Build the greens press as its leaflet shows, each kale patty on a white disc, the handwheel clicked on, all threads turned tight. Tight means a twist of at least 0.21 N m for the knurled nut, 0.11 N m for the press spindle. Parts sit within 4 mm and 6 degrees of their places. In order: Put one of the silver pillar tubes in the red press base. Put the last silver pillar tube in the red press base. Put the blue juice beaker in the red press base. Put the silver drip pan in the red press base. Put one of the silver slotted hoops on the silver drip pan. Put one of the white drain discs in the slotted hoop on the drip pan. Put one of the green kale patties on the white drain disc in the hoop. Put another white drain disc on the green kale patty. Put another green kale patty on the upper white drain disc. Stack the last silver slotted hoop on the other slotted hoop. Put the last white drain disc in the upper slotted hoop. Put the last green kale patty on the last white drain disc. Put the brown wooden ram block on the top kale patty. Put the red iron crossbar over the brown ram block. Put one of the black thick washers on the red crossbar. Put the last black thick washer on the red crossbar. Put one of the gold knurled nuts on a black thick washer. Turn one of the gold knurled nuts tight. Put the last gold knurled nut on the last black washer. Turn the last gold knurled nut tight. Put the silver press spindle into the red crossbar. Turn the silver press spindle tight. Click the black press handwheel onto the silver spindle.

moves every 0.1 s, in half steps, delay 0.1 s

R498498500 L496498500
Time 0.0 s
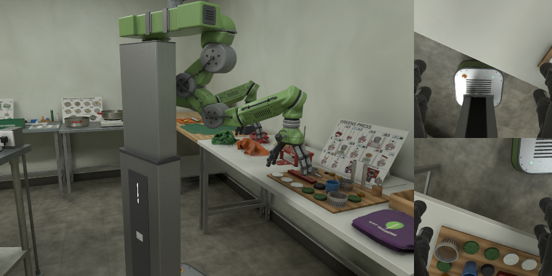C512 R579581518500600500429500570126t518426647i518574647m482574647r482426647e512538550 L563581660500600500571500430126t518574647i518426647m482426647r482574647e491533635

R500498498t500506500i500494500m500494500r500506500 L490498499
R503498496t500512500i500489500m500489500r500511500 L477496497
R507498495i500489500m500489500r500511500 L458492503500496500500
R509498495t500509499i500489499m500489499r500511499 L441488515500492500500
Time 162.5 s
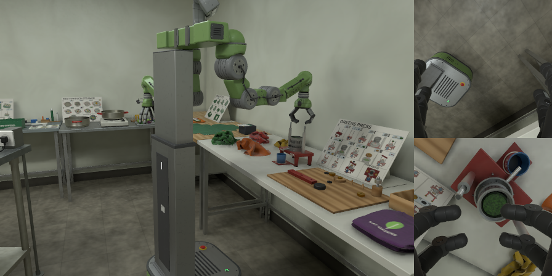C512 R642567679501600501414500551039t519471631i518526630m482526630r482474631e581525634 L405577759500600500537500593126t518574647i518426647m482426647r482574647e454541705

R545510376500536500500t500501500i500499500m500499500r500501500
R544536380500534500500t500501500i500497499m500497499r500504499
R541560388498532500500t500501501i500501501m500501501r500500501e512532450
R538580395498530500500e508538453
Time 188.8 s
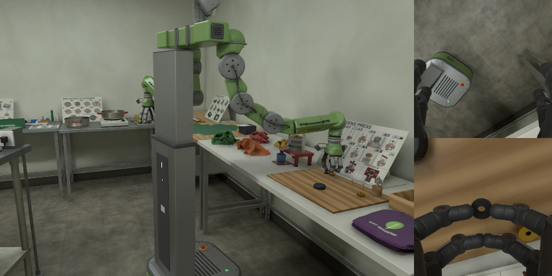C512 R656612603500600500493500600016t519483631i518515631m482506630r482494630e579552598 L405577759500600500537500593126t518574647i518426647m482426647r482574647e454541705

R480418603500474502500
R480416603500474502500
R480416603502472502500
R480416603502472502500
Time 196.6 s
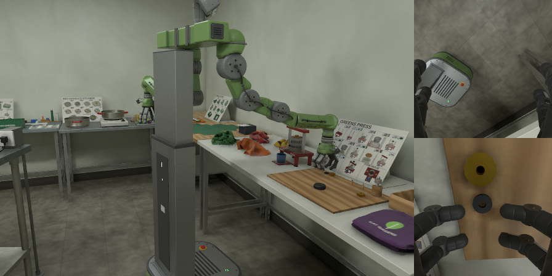C512 R660621632500600500406500466035t519474631i518525631m482525631r482475630e588541612 L405577759500600500537500593126t518574647i518426647m482426647r482574647e454541705

Re506486503
Re506486503
R500502498t500504500i500497500m500497500r500503500
R500514498t500506500i500495500m500495500r500505500
R498526498i500495500m500495500
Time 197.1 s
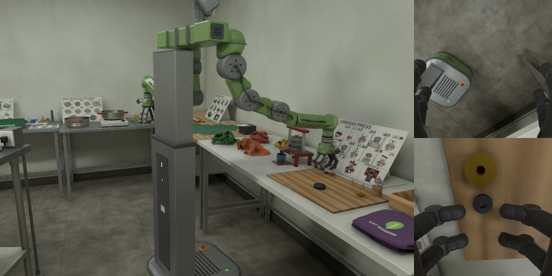C512 R661621632500600500406500466032t519476631i518524631m482524631r482476630e588541612 L405577759500600500537500593126t518574647i518426647m482426647r482574647e454541705

R498524500i500495500m500495500r500505500
R500514500500500500500t500502500i500495500m500495500r500505500
Ri500495500m500495500r500505500
Rt500502500i500495500m500495500r500505500
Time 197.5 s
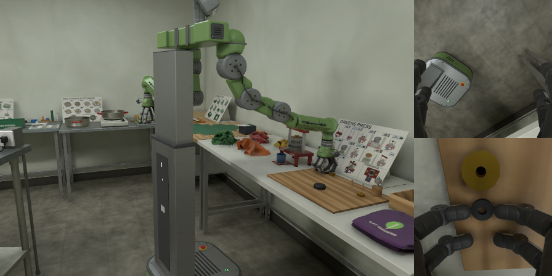C512 R661625632500600500406500466022t519481631i518519631m482518631r482482630e589541612 L405577759500600500537500593126t518574647i518426647m482426647r482574647e454541705

Rt500498500i500499500m500495500r500505500
Ri500501500m500495500r500505500
Rm500495500r500505500
Ri500501500m500495500r500505500
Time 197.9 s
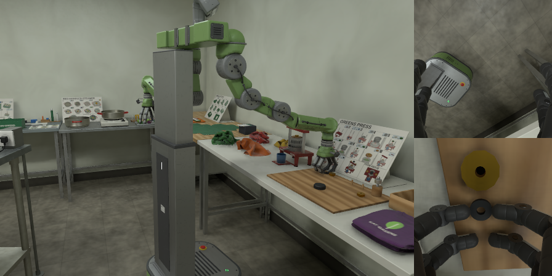C512 R661626632500600500406500466021t519480631i518517631m482513631r482487630e589541612 L405577759500600500537500593126t518574647i518426647m482426647r482574647e454541705

Rm500495500r500505500
Rm500495500r500505500
Rm500495500r500505500
Rt500504499i500498499m500499499r500501499
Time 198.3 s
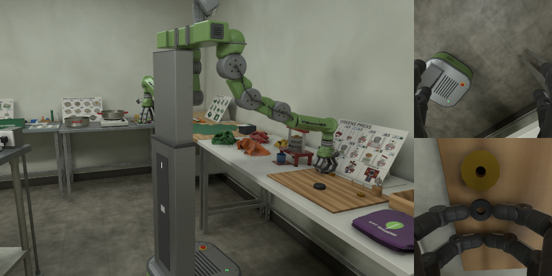C512 R661626632500600500406500466022t519479630i518517631m482507631r482493631e589541612 L405577759500600500537500593126t518574647i518426647m482426647r482574647e454541705

Rt500507498i500494497m500496497r500504497
Rt500508498i500492497m500494496r500506496
Rt500505499i500494498m500495498r500505498
Ri500493498
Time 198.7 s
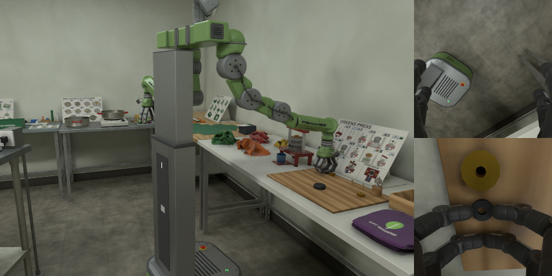C512 R661626632500600500406500466018t519483630i518517630m482506630r482494630e589541612 L405577759500600500537500593126t518574647i518426647m482426647r482574647e454541705

R498498498m500495498r500504498
R498490498
R498476498
R500454500500502500500t500506498i500492497m500493497r500507497
R498432504500506500500
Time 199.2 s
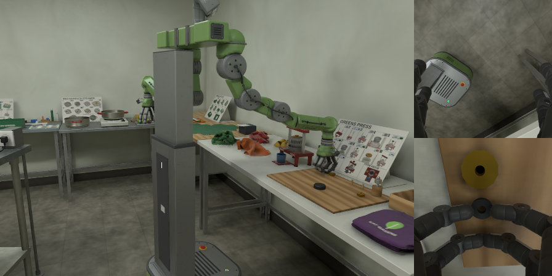C512 R660623632500600500406500466016t519483631i518515630m482506630r482494630e588541612 L405577759500600500537500593126t518574647i518426647m482426647r482574647e454541705

R492412519500516500500
R486398536500530502500
R482388553500542502500
R479386561500550502500
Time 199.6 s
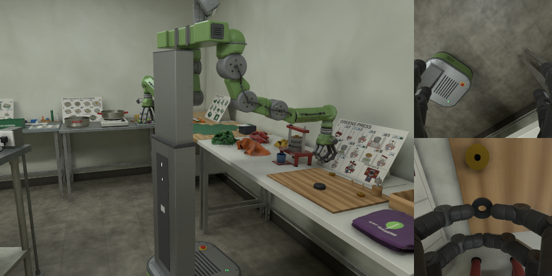C512 R659607636500600500403500477016t519484631i518516631m482505631r482494631e585539613 L405577759500600500537500593126t518574647i518426647m482426647r482574647e454541705

R476386565500552502500
R478386567500554502500
R476388569500556502500
R476398571500558502500
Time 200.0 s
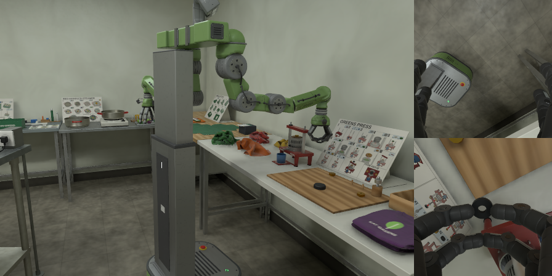C512 R655584649500600500401500512016t519484631i518516631m482505631r482494631e584531619 L405577759500600500537500593126t518574647i518426647m482426647r482574647e454541705

R473424576500562502500
R473452576498562502500
R476474567500556500500
R482486555500546500500
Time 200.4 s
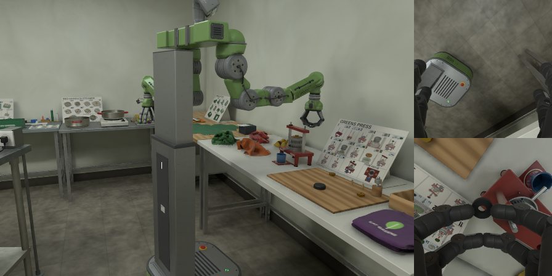C512 R649568665500600500415500553016t519484631i518516631m482505631r482494631e584524628 L405577759500600500537500593126t518574647i518426647m482426647r482574647e454541705

R486496536500532500500
R491498521502520500500
R495500507502510500500
hold
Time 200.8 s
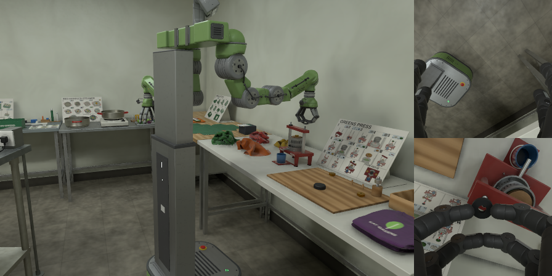C512 R646566674500600500431500573016t519484631i518516631m482505631r482494631e584524633 L405577759500600500537500593126t518574647i518426647m482426647r482574647e454541705

hold
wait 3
R500498496
R499498494
hold
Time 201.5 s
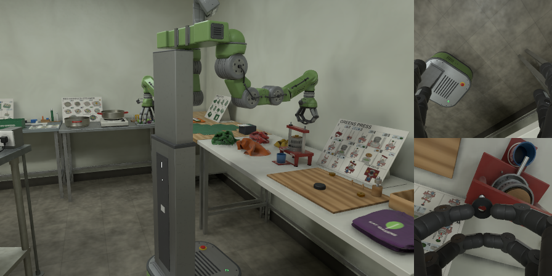C512 R646566674500600500432500574016t519484631i518516631m482505631r482494631e584524633 L405577759500600500537500593126t518574647i518426647m482426647r482574647e454541705

R500500496
hold
hold
R500502498
R500508500
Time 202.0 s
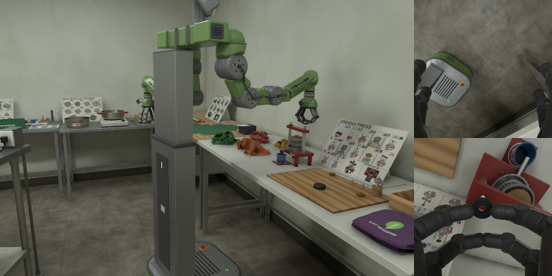C512 R646566674500600500432500574016t519484631i518516631m482505631r482494631e584524633 L405577759500600500537500593126t518574647i518426647m482426647r482574647e454541705

R500510500
R500510498
R500510496
R500512496
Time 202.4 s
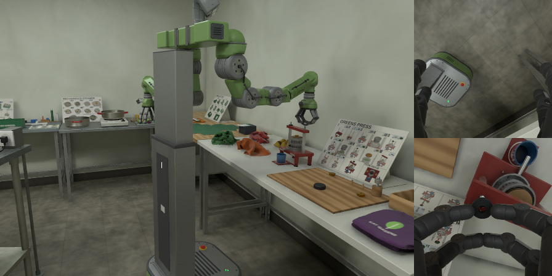C512 R647568675500600500432500573016t519484631i518516631m482505631r482494631e584525633 L405577759500600500537500593126t518574647i518426647m482426647r482574647e454541705

R500510496
R500510496
R500510498
R500512498
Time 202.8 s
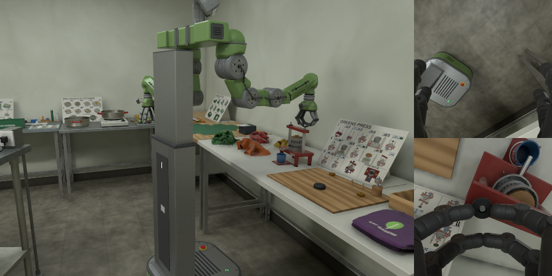C512 R647571674500600500432500573016t519484631i518516631m482505631r482494631e584527632 L405577759500600500537500593126t518574647i518426647m482426647r482574647e454541705

R500510498
R500510496
R500510498
R500512498
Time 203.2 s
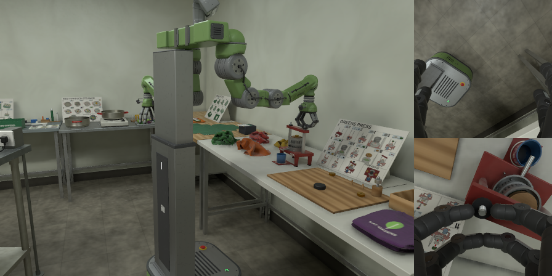C512 R647573674500600500432500574016t519484631i518516631m482505631r482494631e584528632 L405577759500600500537500593126t518574647i518426647m482426647r482574647e454541705

hold
R500502496
hold
hold
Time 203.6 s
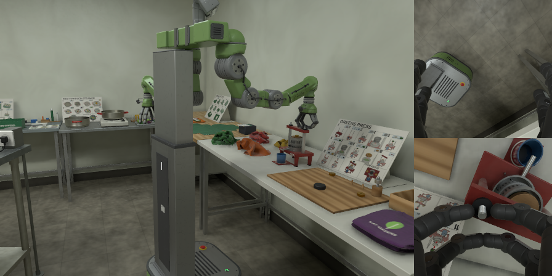C512 R647574674500600500432500573016t519484631i518516631m482505631r482494631e584529632 L405577759500600500537500593126t518574647i518426647m482426647r482574647e454541705

Rt500503498i500496498m500496498r500504498
R500500496t500501500i500499500m500499500r500501500
R500496498t500499500i500501500m500501500r500499500
R500490498t500498500i500502500m500502500r500498500
R498480498t500497500i500503500m500502499r500498499
R498474496t500494500i500506500m500510500r500490500
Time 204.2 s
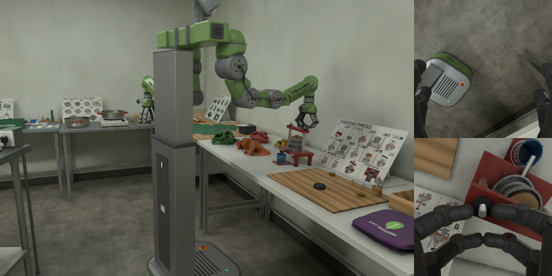C512 R647573674500600500432500574018t519483631i518517631m482507631r482492631e584528632 L405577759500600500537500593126t518574647i518426647m482426647r482574647e454541705

R498476496t500498500i500504500m500511500r500490500
R500484496t500500499i500501499r500491500
R500492496i500498500
hold
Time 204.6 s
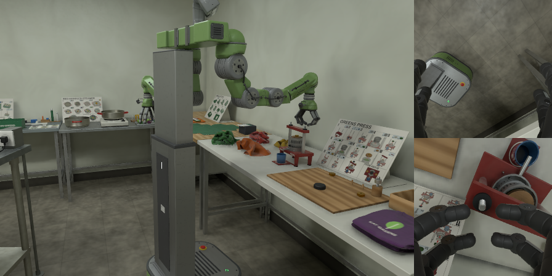C512 R646569674500600500432500574025t519480631i518521631m482517631r482483631e584526633 L405577759500600500537500593126t518574647i518426647m482426647r482574647e454541705

R500498498t500501500i500498500
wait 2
Rt500494506i500506506m500507506r500494506
Rt500477515i500523515m500523515r500477515
Rt500460517i500543517m500543517r500457517
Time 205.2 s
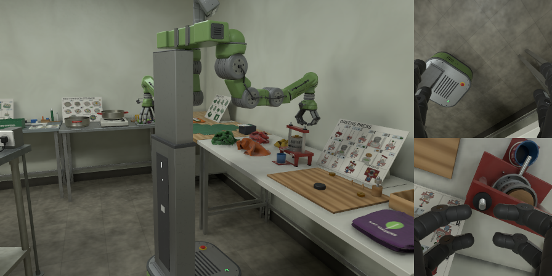C512 R647569674500600500432500574023t519480632i518519632m482519632r482481632e584526633 L405577759500600500537500593126t518574647i518426647m482426647r482574647e454541705

Rt500454510i500548510m500548510r500452510
Rt500466502i500535501m500535501r500464502
Rt500482498
Rm500506498
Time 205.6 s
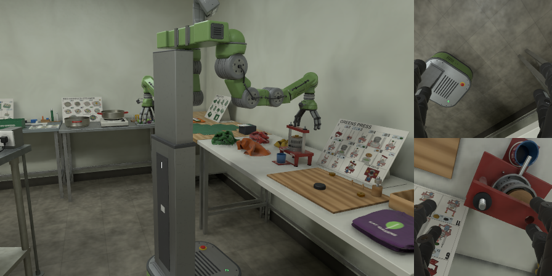C512 R647569674500600500432500573119t519433648i518568648m482568648r482432648e584526633 L405577759500600500537500593126t518574647i518426647m482426647r482574647e454541705

hold
R500496496t499505500i500497500m500497500r500503500
R499488494500498502500t499512500i500491500m500491500r500509500
R503476490500496502500t500513500i500488500m500488500r500512500
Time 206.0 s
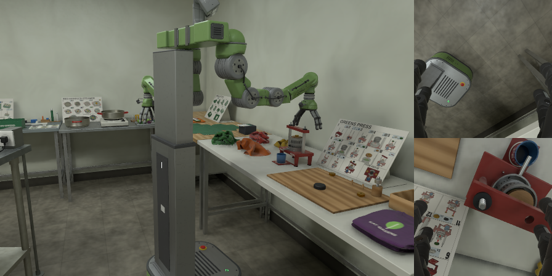C512 R647569674500600500432500573126t519429647i518571647m482572647r482428647e584526633 L405577759500600500537500593126t518574647i518426647m482426647r482574647e454541705

R509468473500486500500t500510500i500489500m500489500r500510500
R514470450500472500500t500506500i500489500m500489500r500510500
R521482425500458500500t500504500i500488500m500489500r500510499
R527500406500448500500t500504500i500488500m500489500r500510500
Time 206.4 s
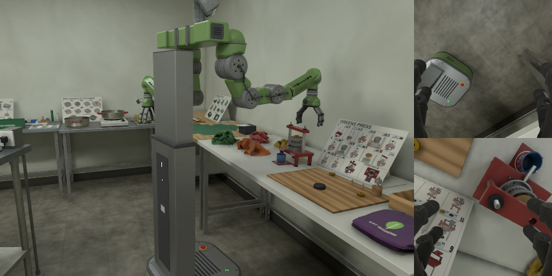C512 R649563668500600500422500563099t518442647i518557647m482557647r482441647e585522630 L405577759500600500537500593126t518574647i518426647m482426647r482574647e454541705

R530530402500444500500t500505500i500488500m500489500r500510500
R531556406500446500500t500507500i500488500m500489500r500511500
R529576410500448500500t500508500i500488500m500489500r500511500
R528586414500450500500t500508500i500488500m500489500r500511500
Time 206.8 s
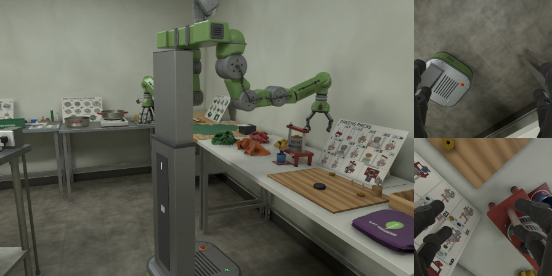C512 R655571649500600500404500529078t518449647i518543647m482545647r482454647e586524621 L405577759500600500537500593126t518574647i518426647m482426647r482574647e454541705

R526590416500450500500t500508500i500488500m500488500r500512500
R524590414500452498500t500508500i500488500m500488500r500512500
R524590414500452498500t500508500i500488500m500488500r500512500
R524590418500454498500t500511500i500495500m500493500r500512500
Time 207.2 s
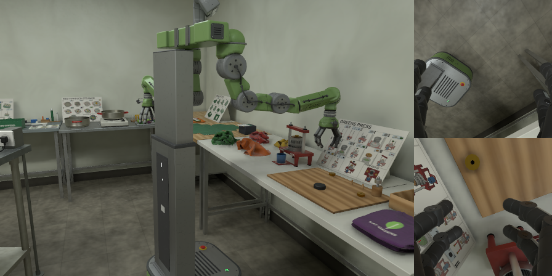C512 R661590631499600500400499494055t518459647i518529647m482531647r482467647e587531612 L405577759500600500537500593126t518574647i518426647m482426647r482574647e454541705

R522586433500462498500t500512500i500495500m500494500r500506500
R516584452500472498500t500512500m500496500r500506500
R509572473500484498500t500502499i500496499m500496499r500504499
R503560490t500504499i500491498m500490498r500510498
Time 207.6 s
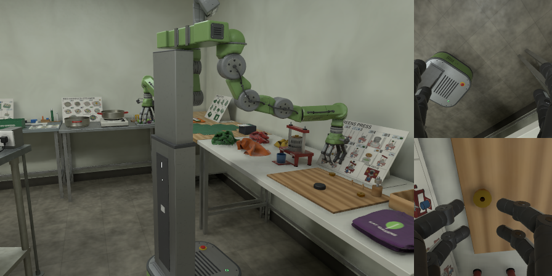C512 R665608619499600500405499469035t518472647i518523647m482524647r482476647e590536607 L406577759500600500537500593126t518574647i518426647m482426647r482574647e454541705

R498542496t500505500i500499500m500499500r500501500
R498526498500500498500t500505499i500497499m500497499r500503499
R498512498t500501500i500504501m500504501r500496501
Rt500501500i500501500m500501500r500499500
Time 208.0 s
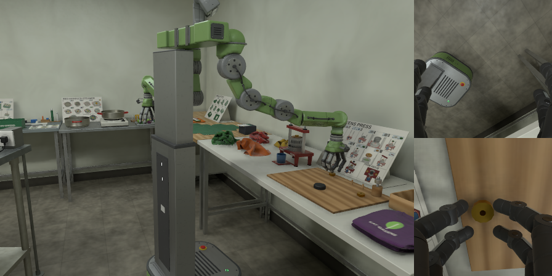C512 R666616618499600500405499468027t518476646i518519646m482520646r482480646e591539606 L405577759500600500537500593126t518574647i518426647m482426647r482574647e454541705

Ri500503501m500503501r500497501
hold
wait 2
R500514500t500505500i500494500m500494500r500506500
R500528500t500511500i500489500m500488500r500512500
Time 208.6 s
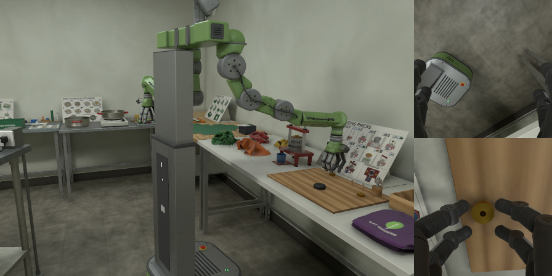C512 R666616619500600500405500468029t518477646i518522647m482522647r482478647e591539606 L405577759500600500537500593126t518574647i518426647m482426647r482574647e454541705

R498528500t500512500i500489500
R498514498t500503499i500495498m500495498r500505498
R500504498t500506498i500490496m500490496r500510496
Rt500509495i500485493m500485493r500515493
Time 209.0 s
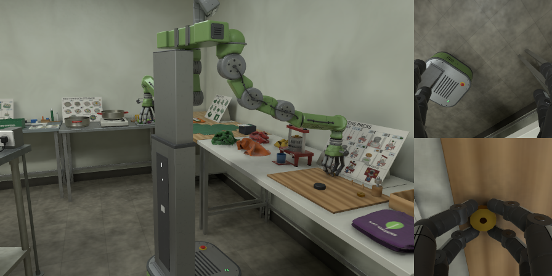C512 R666621619499600500405499468009t518487646i518513647m482513647r482488647e592539606 L406577759500600500537500593126t518574647i518426647m482426647r482574647e454541705

Rt500511496m500485494r500515494
Re500488500
Ri500488495
R498500498
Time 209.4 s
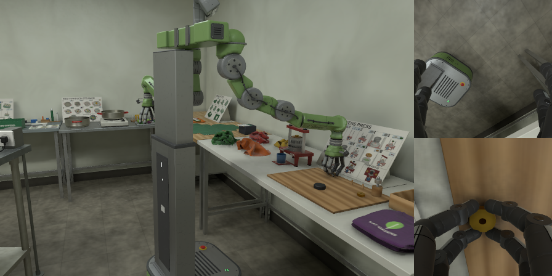C512 R666621619500600500405500468005t519489645i518510645m482510645r482490645e592539606 L405577759500600500537500593126t518574647i518426647m482426647r482574647e454541705

hold
hold
hold
R498488500
R496474502500496500500
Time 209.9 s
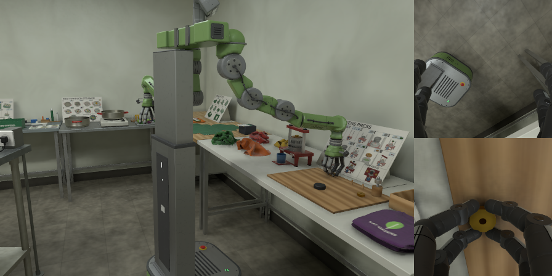C512 R666621619500600500405500468005t519489645i518510645m482510645r482490645e592539606 L405577759500600500537500593126t518574647i518426647m482426647r482574647e454541705

R495454513500490500500
R489438524500482500500
R481422545500468500500
R475414561500454500500
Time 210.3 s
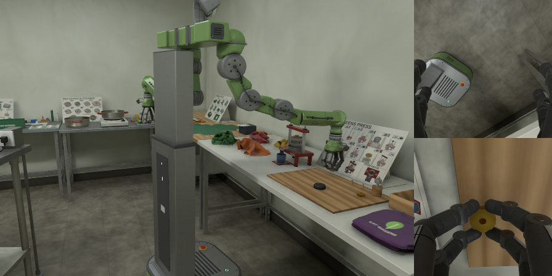C512 R665613621500600500408500462005t519489645i518510645m482510645r482490645e590538607 L406577759500600500537500593126t518574647i518426647m482426647r482574647e454541705

R471406574500444500500
R469402580500440502500
R468400583500440502500
R468400583500440502500
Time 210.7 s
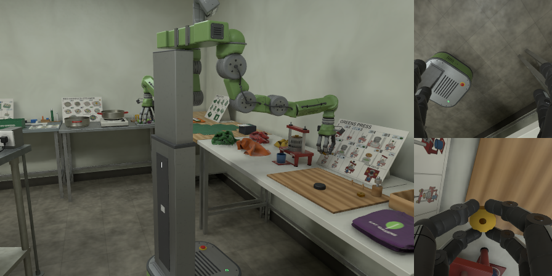C512 R659594636501600500427500431005t519489645i518510645m482510645r482490645e585533613 L405577759500600500537500593126t518574647i518426647m482426647r482574647e454541705

R468402581500440502500
R469402580500438502500
R468408583500436502500
R466420587500436502500e497452545
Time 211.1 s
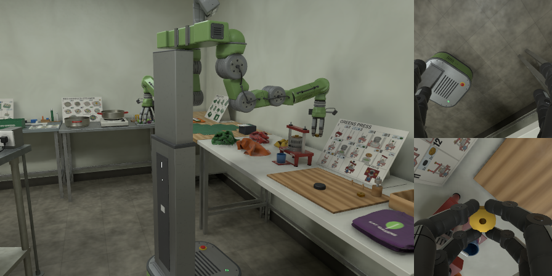C512 R653574653501600500463500407005t519489645i518510645m482510645r482490645e583522621 L405577759500600500537500593126t518574647i518426647m482426647r482574647e454541705

R463448597500430500500e498476551
R460476606500422500500e495486555
R457492612500418500500e495488559
R457496612502418502500
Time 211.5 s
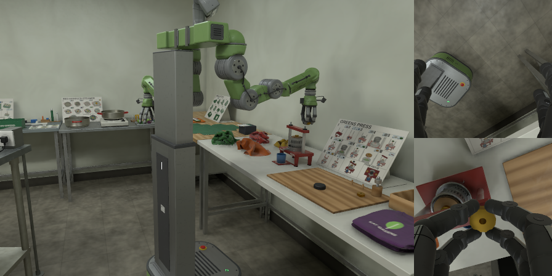C512 R645563673501600499512499401005t519489645i518510645m482510645r482490645e582515631 L405577759500600500537500593126t518574647i518426647m482426647r482574647e454541706

R458500604502422502500
R463498593502430500500
R469498576502444500500
R477498561502456500500t499510495i501488495m501488495r501512495
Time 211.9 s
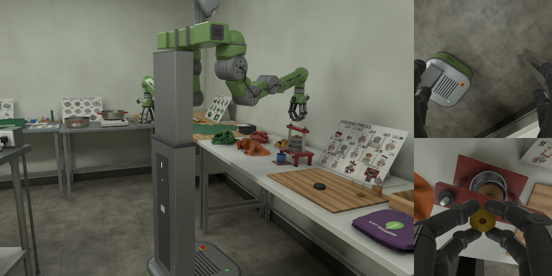C512 R637563695500600499563499422005t519489645i518510645m482510645r482490645e580510643 L405577759500600500537500593126t518574647i518426647m482426647r482574647e454541705

R485498540502468500500
R489498524502480500500
R493498509502490500500
hold
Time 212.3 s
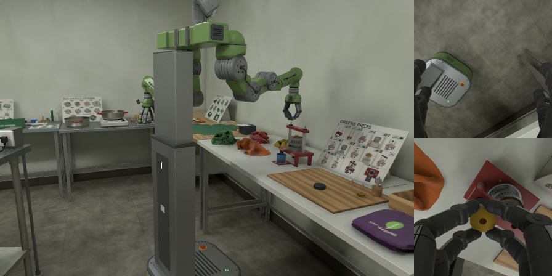C512 R633563705500600499580500440005t519489645i518510645m482510645r482490645e580507649 L405577759500600500537500593126t518574647i518426647m482426647r482574647e454541705

R500498498
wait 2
R500498496
R500502496
R500506498e502512502
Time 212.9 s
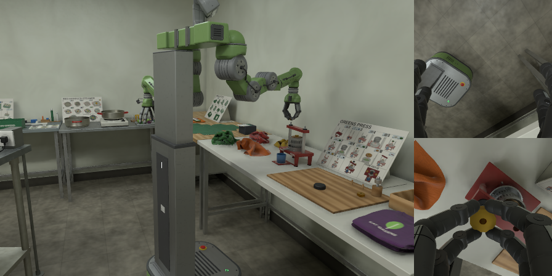C512 R633563706500600500581500441005t519489645i518510645m482510645r482490645e580507649 L405577759500600500537500593126t518574647i518426647m482426647r482574647e454541705

R500510498e502518502 Le500500502
R500510498
R500508496
R500508496
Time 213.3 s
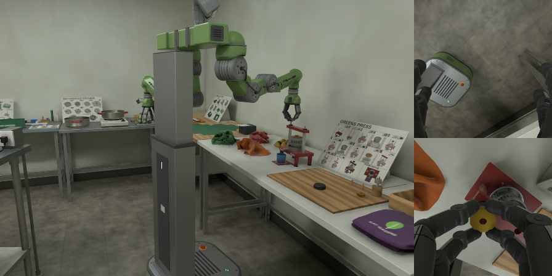C512 R633565706500600500581500441005t519489645i518510645m482510645r482490645e580510650 L405577759500600500537500593126t518574647i518426647m482426647r482574647e454541705

R498510496
R498514496
R500498498500500500500
R500498496
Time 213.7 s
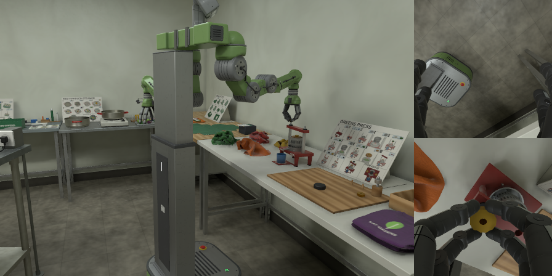C512 R633566706501600500581500441005t519489645i518510645m482510645r482491645e580510650 L405577759500600500537500593126t518574647i518426647m482426647r482574647e454541705

hold
hold
hold
hold
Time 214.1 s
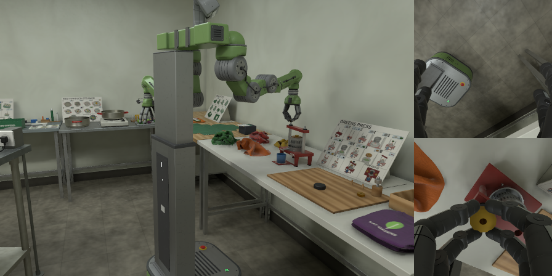C512 R633565706500600500581500441005t519489645i518510645m482510645r482491645e580510650 L406577759500600500537500593126t518574647i518426647m482426647r482574647e454541705

R498496496
R498494496500500502500
R500494496e504504502
Ri501487495m501487495r501511496e504512502 Le500500502
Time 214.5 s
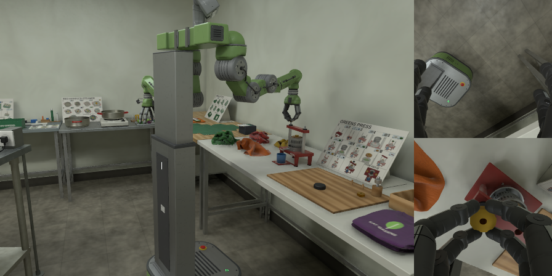C512 R633565706500600500581500441005t519489645i518510645m482510645r482491645e580510650 L405577759500600500537500593126t518574647i518426647m482426647r482574647e454541705

hold
hold
hold
hold
